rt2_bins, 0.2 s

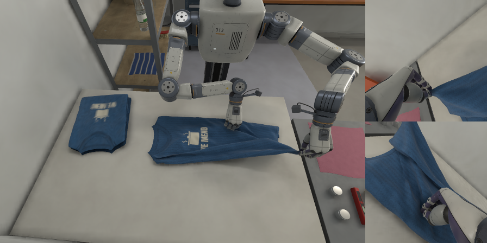R 441 66 818, 0 1 -100, 100 0 0, 0, tips 13 48 122, 22 50 125, 3 47 124, -12 46 122, -28 49 109. L 626 298 949, 0 0 -100, -100 0 0, 0, tips 15 -39 126, 22 -52 126, 3 -49 126, -12 -47 122, -28 -49 109. Base. Camera 950 -146 1641, -54 -6 -84, -8 100 -2

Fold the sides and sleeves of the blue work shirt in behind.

0 128 128 128 128 128 128 255 128 128 128 128 128 128 128 128 128 128 128 128 128 128 128 130 129 128 128 128 128 255 128 128 128 128 128 128 128 128 128 128 128 128 128 128 128 128 128 128
